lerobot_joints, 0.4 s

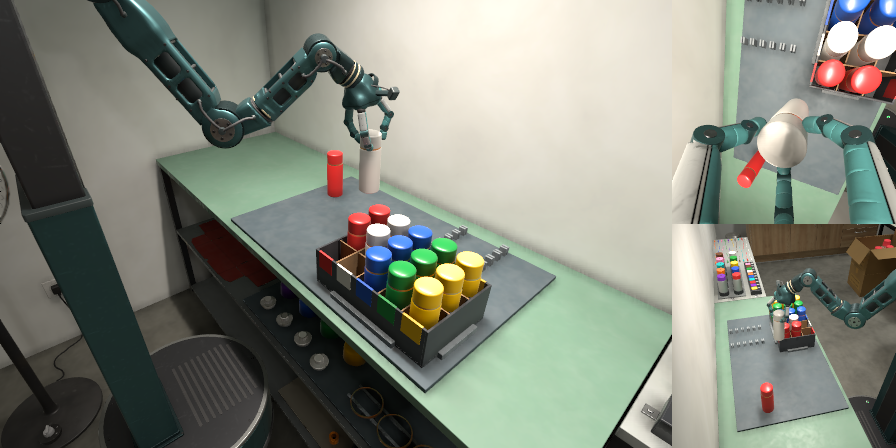R joints 32 26 105 11 -77 170, 543 -249 318, 25 -8 -97, -92 31 -26, 49, tips 0 -32 152, 29 16 152, -28 16 152. Torso joints 795. Base. Camera -98 -920 632, 53 67 -52, 78 -62 0
{"j1.pos": 31.5, "j2.pos": 25.7, "j3.pos": 105.5, "j4.pos": 11.1, "j5.pos": -77.1, "j6.pos": 170.2, "grip.pos": 33, "thumb_x.pos": 0.0, "thumb_y.pos": -31.9, "thumb_z.pos": 152.0, "index_x.pos": 28.6, "index_y.pos": 16.5, "index_z.pos": 152.0, "middle_x.pos": -28.5, "middle_y.pos": 16.4, "middle_z.pos": 151.8, "t1.pos": 794.8, "forward.pos": 0.0, "left.pos": 0.0, "turn_left.pos": 0.0}

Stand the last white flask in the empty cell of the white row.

{"j1.pos": 44.6, "j2.pos": 24.8, "j3.pos": 113.9, "j4.pos": 10.7, "j5.pos": -85.1, "j6.pos": 171.3, "grip.pos": 23, "thumb_x.pos": 0.0, "thumb_y.pos": -18.0, "thumb_z.pos": 147.3, "index_x.pos": 11.6, "index_y.pos": 4.5, "index_z.pos": 145.0, "middle_x.pos": -11.1, "middle_y.pos": 6.8, "middle_z.pos": 145.3, "t1.pos": 794.9, "forward.pos": 0.0, "left.pos": 0.0, "turn_left.pos": 0.0}
